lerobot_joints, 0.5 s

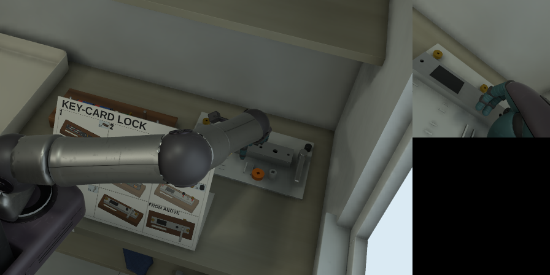R joints 73 71 55 81 -41 27 -32, 572 -310 893, -1 1 -100, 98 18 -1, 42, tips 15 18 124, 23 76 125, 6 75 126, -10 40 66, -21 39 60. Torso joints 739. Base. Camera -358 -563 1938, 63 26 -73, 46 -88 9
{"j1.pos": 72.8, "j2.pos": 70.8, "j3.pos": 55.2, "j4.pos": 80.7, "j5.pos": -40.7, "j6.pos": 27.4, "j7.pos": -31.7, "grip.pos": 44, "thumb_x.pos": 15.1, "thumb_y.pos": 18.5, "thumb_z.pos": 124.0, "index_x.pos": 23.3, "index_y.pos": 75.6, "index_z.pos": 124.9, "middle_x.pos": 6.5, "middle_y.pos": 75.3, "middle_z.pos": 125.5, "ring_x.pos": -9.9, "ring_y.pos": 40.1, "ring_z.pos": 66.1, "little_x.pos": -21.3, "little_y.pos": 39.5, "little_z.pos": 59.7, "t1.pos": 738.5, "forward.pos": 0.0, "left.pos": 0.0, "turn_left.pos": 0.0}

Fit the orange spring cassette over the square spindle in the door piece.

{"j1.pos": 71.2, "j2.pos": 73.4, "j3.pos": 48.1, "j4.pos": 75.9, "j5.pos": -42.0, "j6.pos": 20.6, "j7.pos": -23.3, "grip.pos": 44, "thumb_x.pos": 15.3, "thumb_y.pos": 18.1, "thumb_z.pos": 124.0, "index_x.pos": 23.3, "index_y.pos": 75.7, "index_z.pos": 124.8, "middle_x.pos": 6.4, "middle_y.pos": 75.1, "middle_z.pos": 125.8, "ring_x.pos": -9.9, "ring_y.pos": 40.1, "ring_z.pos": 66.2, "little_x.pos": -21.2, "little_y.pos": 39.5, "little_z.pos": 59.8, "t1.pos": 738.2, "forward.pos": 0.0, "left.pos": 0.0, "turn_left.pos": 0.0}
